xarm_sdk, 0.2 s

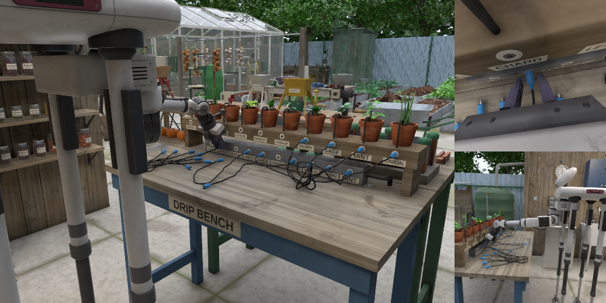R 842 279 52, 53 2 -85, 3 -100 -1, 31. Base. Camera -272 -782 438, 71 65 -26, 67 -74 -1
arm.set_servo_cartesian([841.6, 278.8, 52.5, -179.5, -31.8, 1.4])
arm.set_gripper_position(242)
base.move(0.0, 0.0, 0.0)

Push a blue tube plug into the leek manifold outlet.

arm.set_servo_cartesian([840.1, 278.8, 54.0, -179.5, -31.8, 1.4])
base.move(0.3, 0.0, 0.0)
